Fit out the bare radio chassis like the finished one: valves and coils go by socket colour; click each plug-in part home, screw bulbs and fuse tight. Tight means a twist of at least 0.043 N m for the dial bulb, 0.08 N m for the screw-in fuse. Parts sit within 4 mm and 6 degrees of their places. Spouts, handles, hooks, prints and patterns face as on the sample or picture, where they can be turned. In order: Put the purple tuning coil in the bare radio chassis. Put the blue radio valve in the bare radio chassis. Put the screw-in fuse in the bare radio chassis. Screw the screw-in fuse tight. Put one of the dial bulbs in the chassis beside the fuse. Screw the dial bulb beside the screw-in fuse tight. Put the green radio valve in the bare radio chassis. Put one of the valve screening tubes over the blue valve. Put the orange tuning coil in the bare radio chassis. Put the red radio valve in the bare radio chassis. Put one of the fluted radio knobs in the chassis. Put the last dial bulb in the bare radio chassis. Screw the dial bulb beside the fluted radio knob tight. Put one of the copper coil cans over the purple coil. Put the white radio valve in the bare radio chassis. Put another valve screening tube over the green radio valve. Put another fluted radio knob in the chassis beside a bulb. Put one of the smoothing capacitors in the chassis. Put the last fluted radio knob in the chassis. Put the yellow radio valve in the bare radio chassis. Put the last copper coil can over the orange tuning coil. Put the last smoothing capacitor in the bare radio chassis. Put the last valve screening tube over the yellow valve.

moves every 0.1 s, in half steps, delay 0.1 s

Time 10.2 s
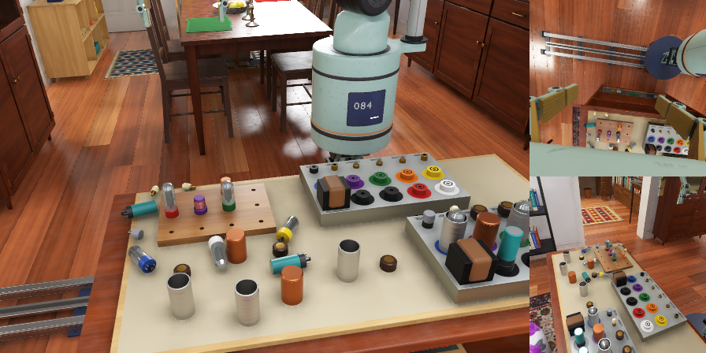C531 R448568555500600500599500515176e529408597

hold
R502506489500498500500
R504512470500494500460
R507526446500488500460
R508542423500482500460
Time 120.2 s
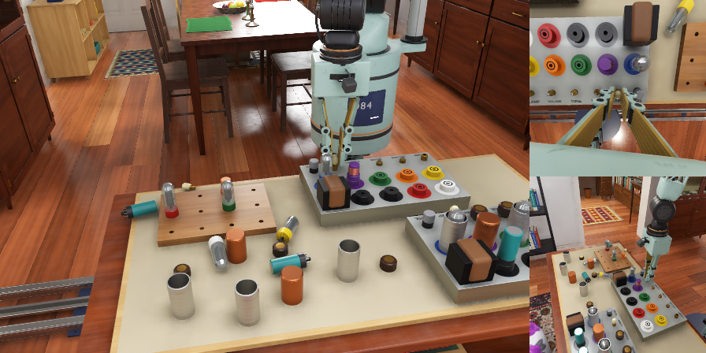C531 R540634491500600500400500503015e549436523

hold
hold
hold
hold
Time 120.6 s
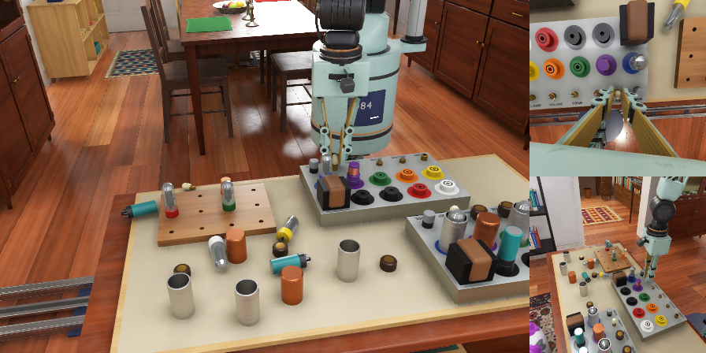C531 R540634491500600500400500505024e549436523

hold
hold
R500480500
R497458498500498500520
R474446489500496500500
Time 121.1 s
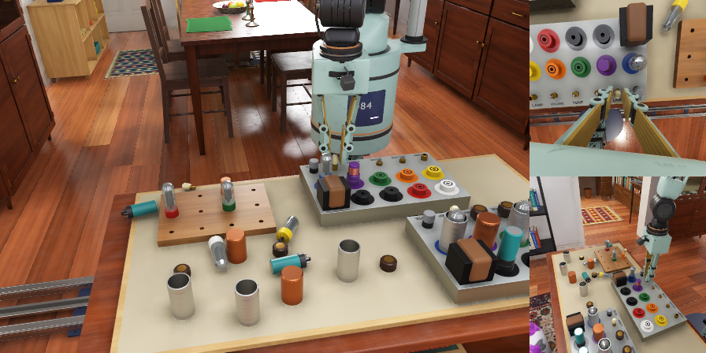C531 R540631491500600500400500505024e549435524

R447450475500494500500
R424468467501494498500
R412484459500492500500
R406494455502492501500
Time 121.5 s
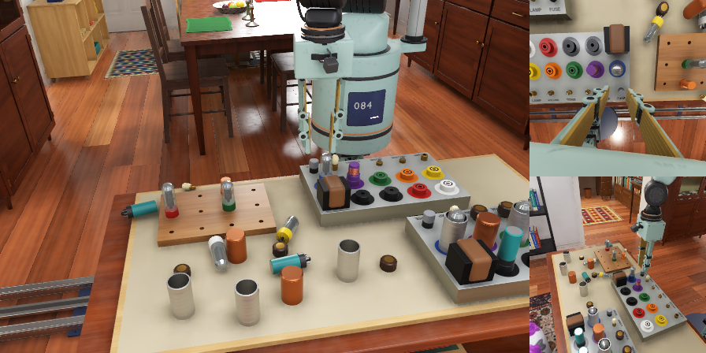C531 R528622486501600500400501501044e545430532

R406492455501492503500
R406492455499492502500
R405494457498492503500
R405494457498492503500
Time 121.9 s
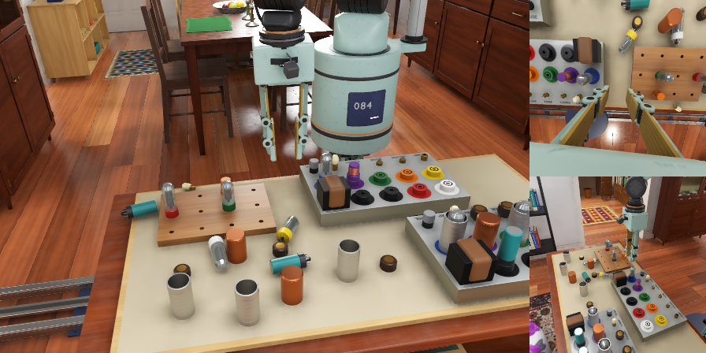C531 R507620476502600501400502494044e534434531

R407492456498492503500
R407494456500494504500
R412496459500494504500
R427510466498494503500
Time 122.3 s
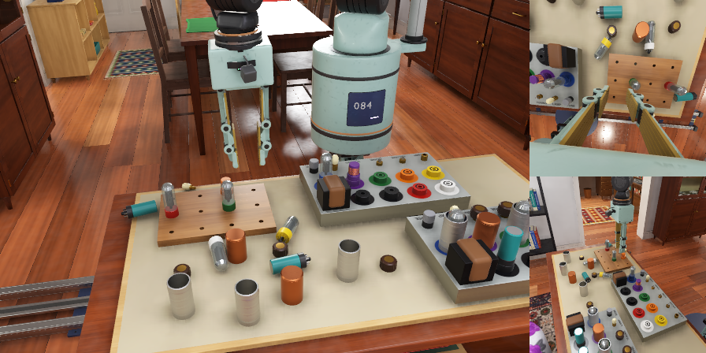C531 R487618466502600501401502489044e523440529

R446522477498494503500
R472528488
R491526495
R500516500
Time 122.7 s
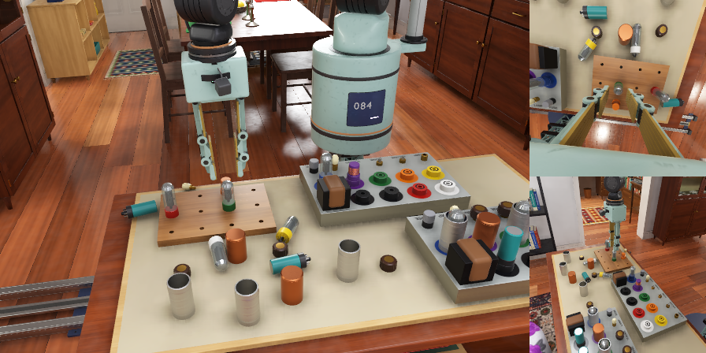C531 R477623462502600501401502485044e515446525

hold
hold
R500500500499500502500
hold
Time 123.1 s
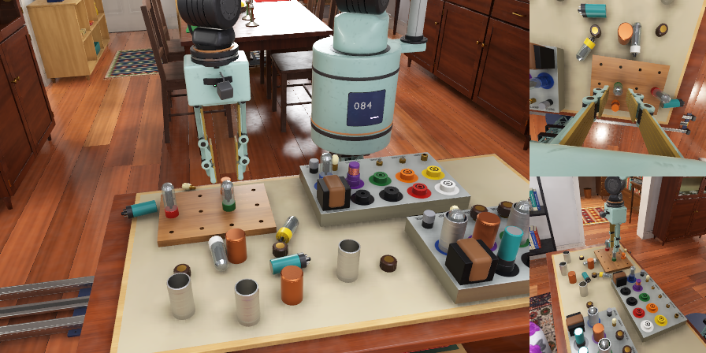C531 R477624462500600500401500485044e515447524

hold
hold
R500516500
R500534500
R500544500
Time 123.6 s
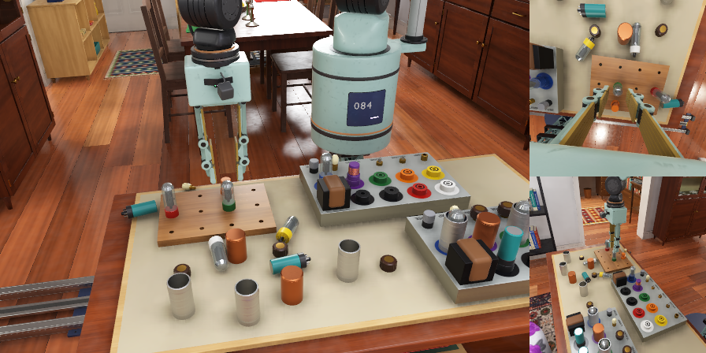C531 R477625462500600500401500485044e515447523

R501540503
R499534502
R500526500
R500514500
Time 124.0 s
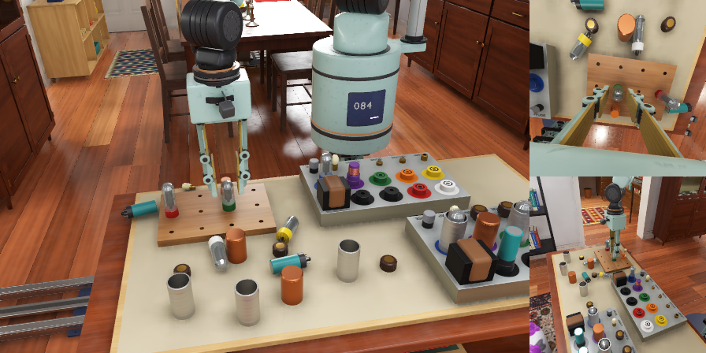C531 R477634462500600500401500485044e513453519

hold
hold
R500500500498500499473
hold
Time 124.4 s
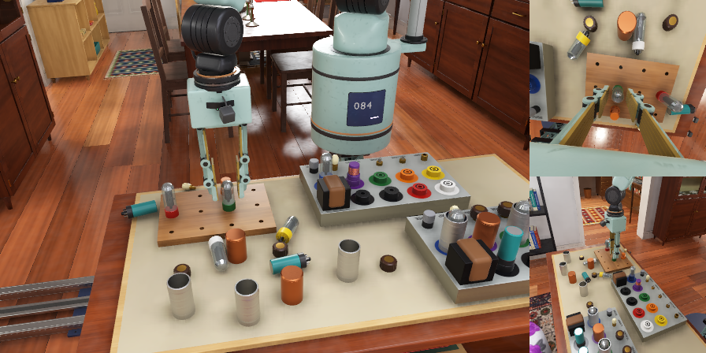C531 R477636462500600500401500485044e512454519

hold
hold
hold
hold
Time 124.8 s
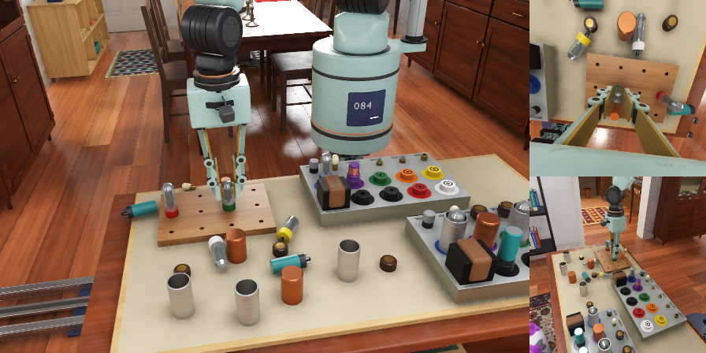C531 R477636462500600500401500485027e512454519

hold
hold
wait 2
R500478500
R502454501500498500500
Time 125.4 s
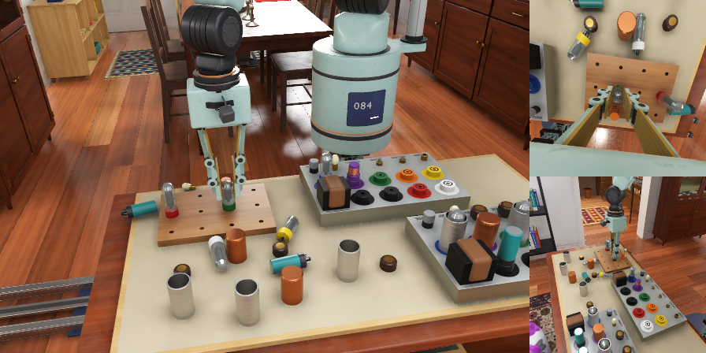C531 R477635462501600500401500485026e512454519

R514428504
R529418506500496500500
R555418509502494501500
R574430512
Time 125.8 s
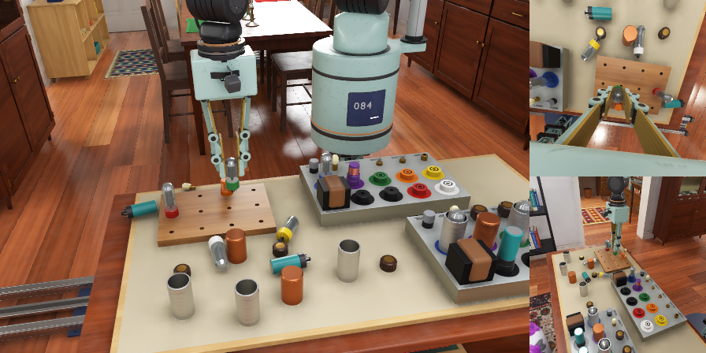C531 R482619463500600498402499483026e518444526

R591448515504496498500
R599460517502494497500
R604470518502494497500
R605474519502496497500
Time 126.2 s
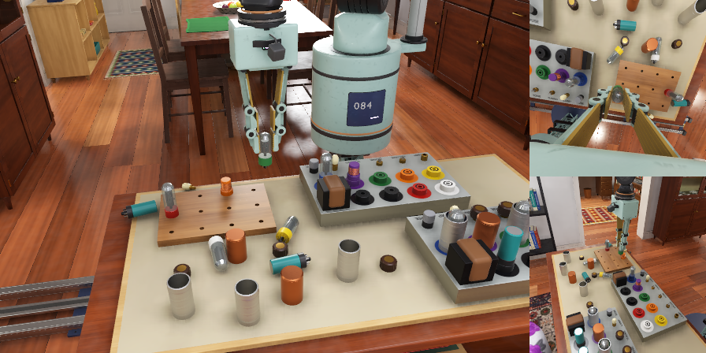C531 R502608466498600498402498479026e532432533

R606476517502496497500
R606478517503496495500
R606478517503496495500
R605478519500496496500
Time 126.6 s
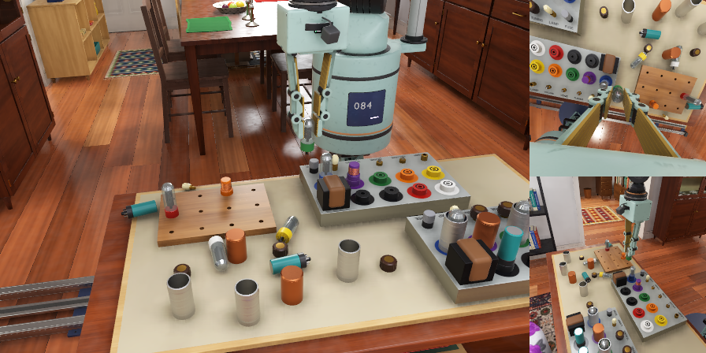C531 R525603470498600499403498476026e547425539

R605478519500494496500
R605482519
R606494517503496495500
R604510518503494495500
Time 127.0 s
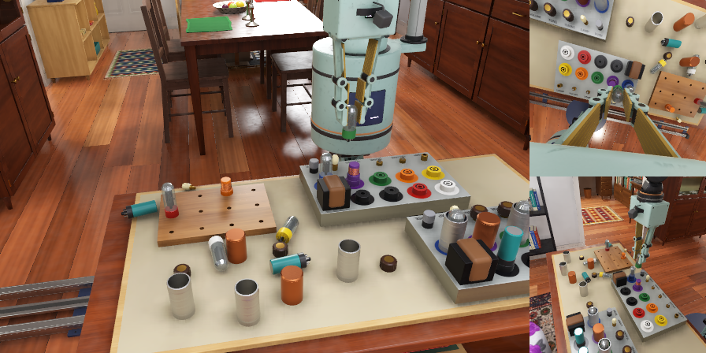C531 R548598474498600499404498473026e560419545

R588542513
R567570509500496496500
R536582505500496496500
R514576504
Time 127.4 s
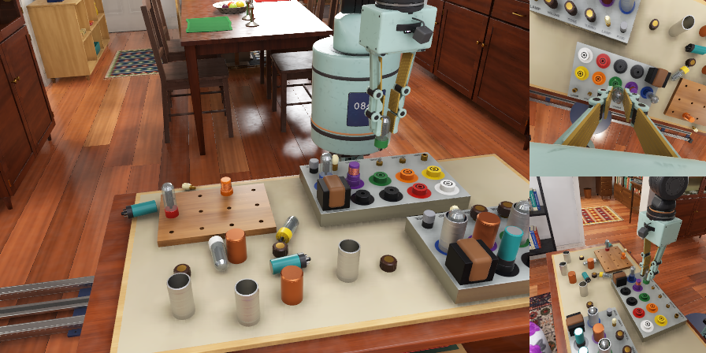C531 R565609477498600500405498469026e570422540

R503556499498498496500
R500536500
R499516502
R500506500500500500500
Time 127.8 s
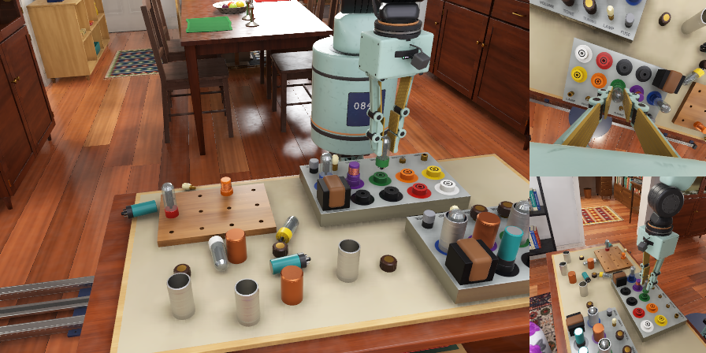C531 R565619477500600499405500468026e569428529

hold
hold
hold
R500506500
R500512500
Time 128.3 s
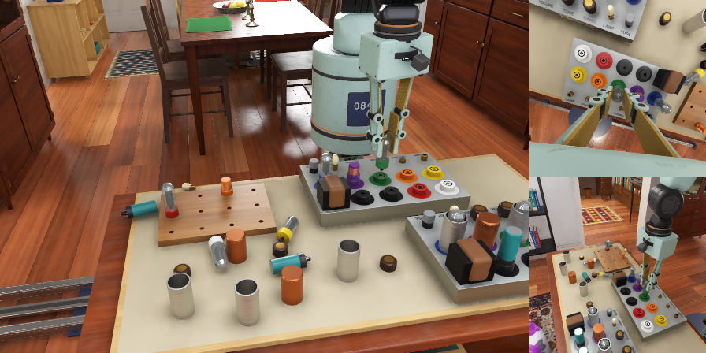C531 R566620477500600499405500468026e569429529

R500516500
R500514500
R498512499
R498510499
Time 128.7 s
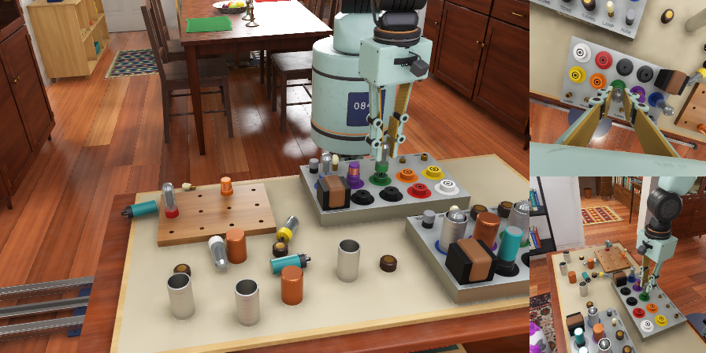C531 R565623477500600500405500468026e569431526

R500506500
hold
hold
R500516500
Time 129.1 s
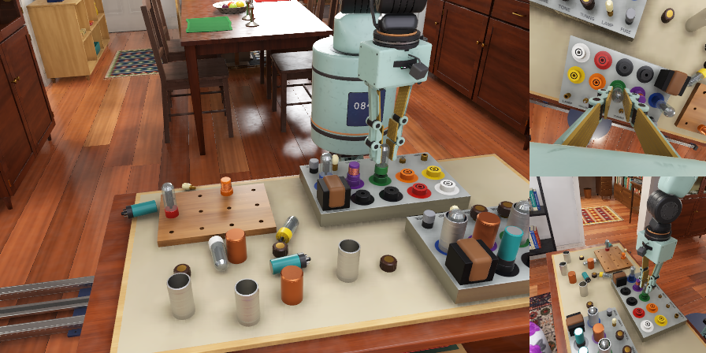C531 R565624477500600499405500468026e569431525

R500528500
R500532500
R500530500
R500530500
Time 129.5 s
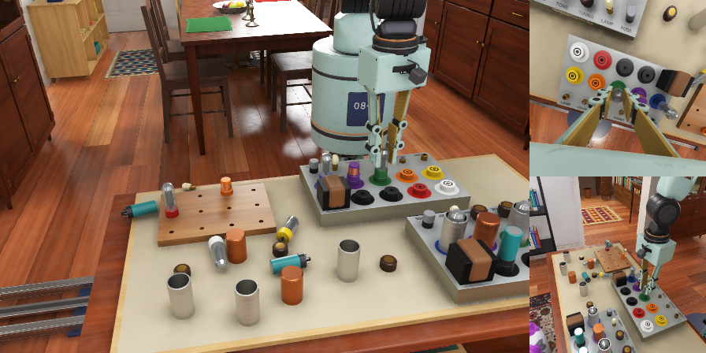C531 R565626477500600499405500468026e568433523

hold
hold
R500520500
R500510500
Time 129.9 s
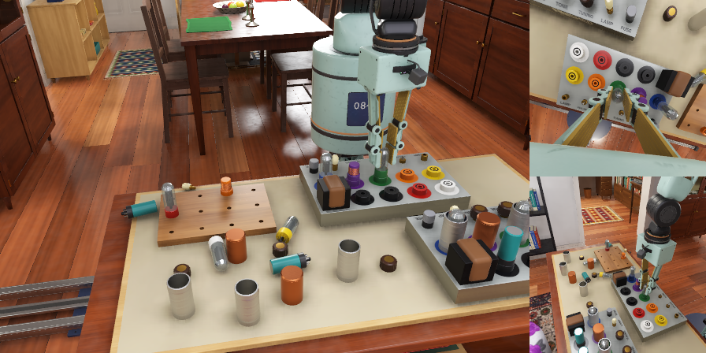C531 R565627477500600499405500468026e568433523

R500504500
R501498498
hold
hold
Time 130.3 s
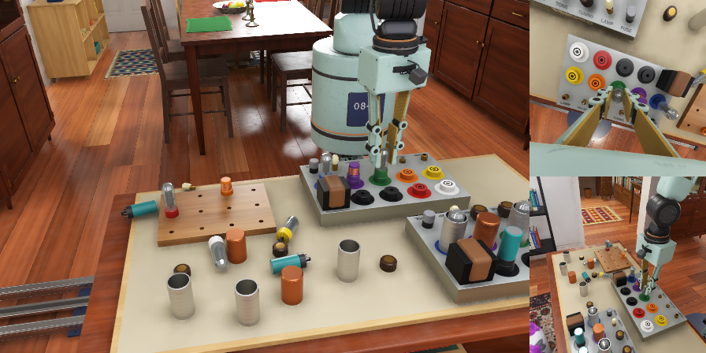C531 R565627477500600500405500468026e569433523

R500498500501500498513
hold
hold
hold
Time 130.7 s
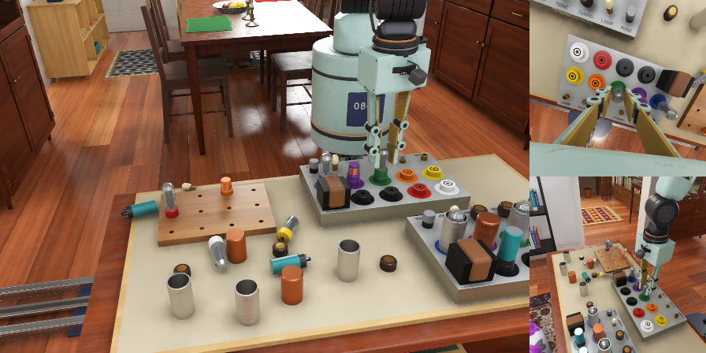C531 R565626477501600500405501468039e568433523

R500500500
hold
R500486500
R500464500
R491444495500500500516
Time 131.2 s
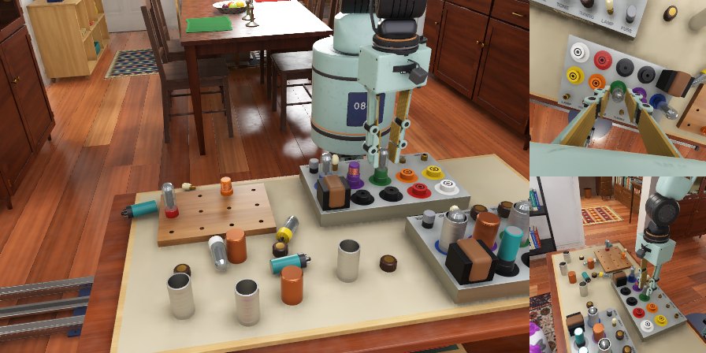C531 R565625477501600500405501468039e568432524

R475434480
R452448460
R429478439500498500500
R415506428
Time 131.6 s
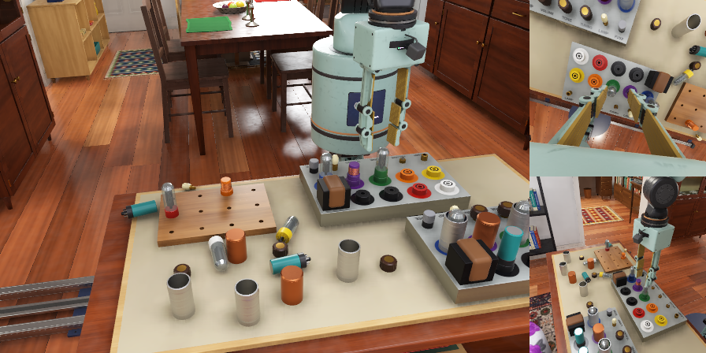C531 R560612473501600500405501468056e566426533

R411512426
R412508429499498502500
R413508427
R413510427498498503500
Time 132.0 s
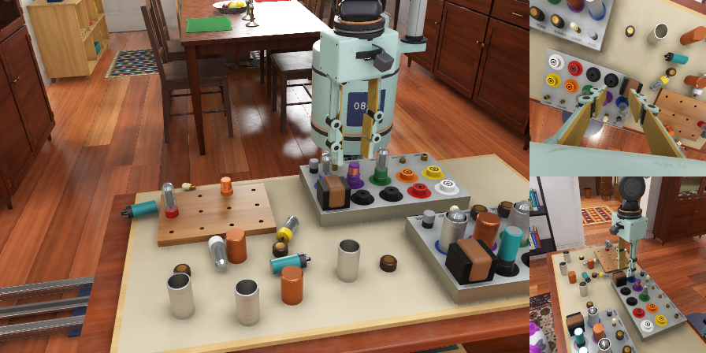C531 R542613457502600501406502466056e555433524

R413512427
R413510427495498504500
R412510429495498504500
R412510429
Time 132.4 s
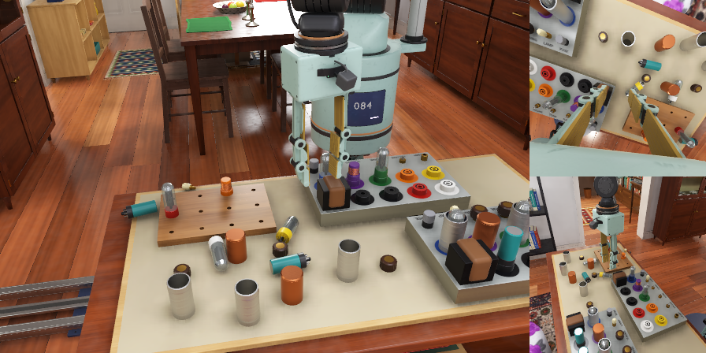C531 R523615441502600501407502464056e544443516

R413512427496498502500
R413510427
R411510426497498505500
R413512427
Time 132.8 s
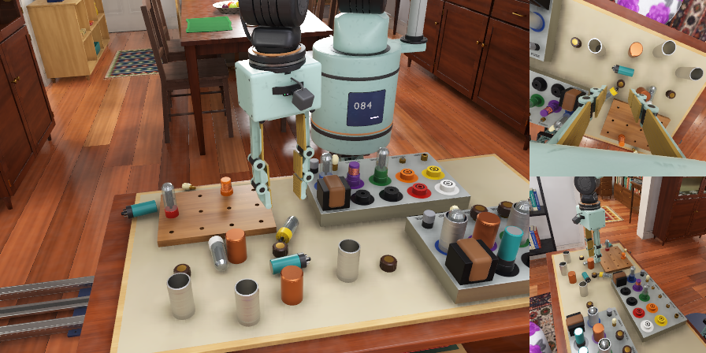C531 R504616426502600501407502463056e533454508

R413512427496498502500
R410510428
R413512427495498504500
R413512427495498504500
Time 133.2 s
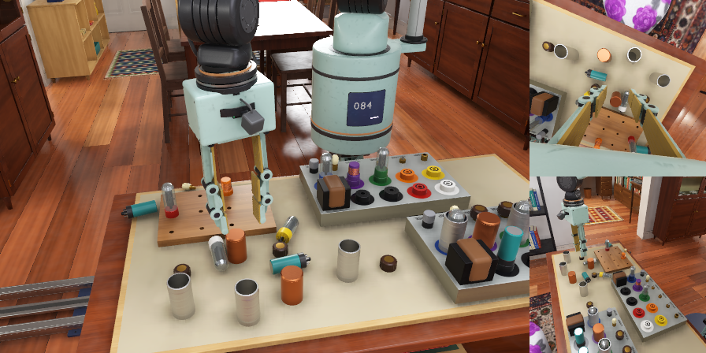C531 R486618410502600502408503462056e523469499

R413512427495498504500
R421518434495498504500
R437528446
R457536463
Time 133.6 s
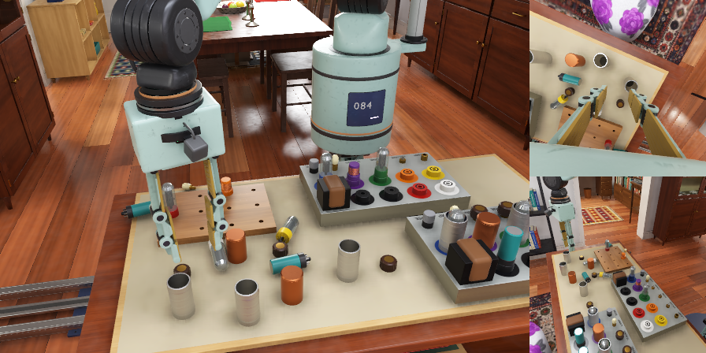C531 R468620395501600502408502460056e513488491

R481536482
R496526495496498502500
R498512499
hold
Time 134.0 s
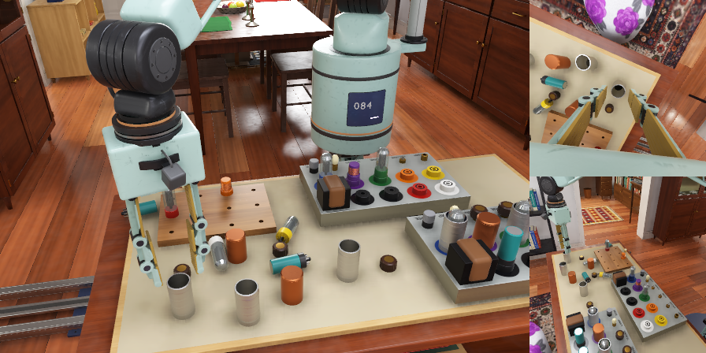C531 R462627390501600501409501460056e510498488

hold
hold
hold
R500514500
